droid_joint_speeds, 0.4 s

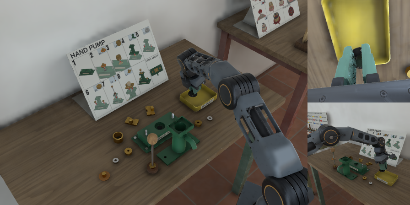R joints 40 62 51 -19 62 79, 509 -453 83, -11 -28 -95, -93 36 0, 13. Torso joints 484. Camera 161 577 1009, 34 -64 -69, -88 -47 0

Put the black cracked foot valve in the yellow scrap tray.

[0.10, 0.11, -0.15, 0.01, 0.00, -0.11, 1.00, 0.000]
